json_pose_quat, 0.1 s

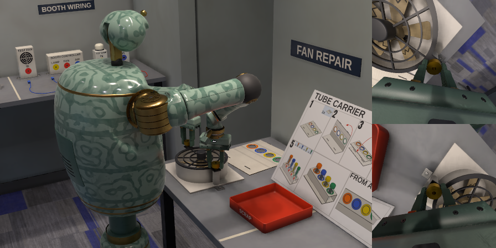R 385 -20 89, 0 0 -100, -69 72 0, 34. L 406 226 91, 0 0 -100, -34 94 0, 33. Base. Camera -536 -1469 911, 45 82 -36, 87 -50 -4
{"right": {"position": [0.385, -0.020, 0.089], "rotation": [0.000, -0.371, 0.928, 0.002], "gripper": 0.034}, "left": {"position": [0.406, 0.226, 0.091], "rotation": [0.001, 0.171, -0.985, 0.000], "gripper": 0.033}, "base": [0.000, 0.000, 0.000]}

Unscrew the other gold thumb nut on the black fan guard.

{"right": {"position": [0.386, -0.019, 0.092], "rotation": [-0.001, -0.366, 0.931, 0.002], "gripper": 0.024}, "left": {"position": [0.405, 0.226, 0.094], "rotation": [-0.001, 0.167, -0.986, -0.001], "gripper": 0.000}}
